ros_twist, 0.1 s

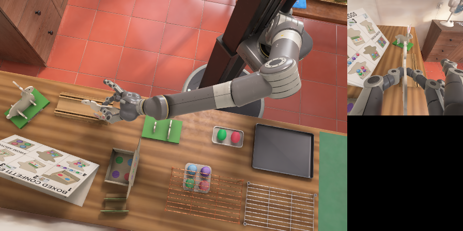R -115 -736 226, -61 -59 -53, -70 72 1, 0, tips 0 -13 175, 30 98 176, 0 9 177, -30 100 175. Base. Camera 303 -770 1315, -21 21 -96, 57 82 6

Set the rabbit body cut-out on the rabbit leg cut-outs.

twist: {linear: {x: 0.155, y: 0.174, z: -0.005}, angular: {x: 0.00, y: 0.00, z: 0.00}}
gripper: {position: 0.000}
thumb: {thumb_x: 0.000, thumb_y: 0.000, thumb_z: 0.000}
index: {index_x: 0.000, index_y: 0.000, index_z: 0.000}
middle: {middle_x: 0.000, middle_y: 0.000, middle_z: 0.000}
ring: {ring_x: 0.000, ring_y: 0.000, ring_z: 0.000}
cmd_vel: {linear: {x: 0.000, y: 0.000}, angular: {z: 0.00}}
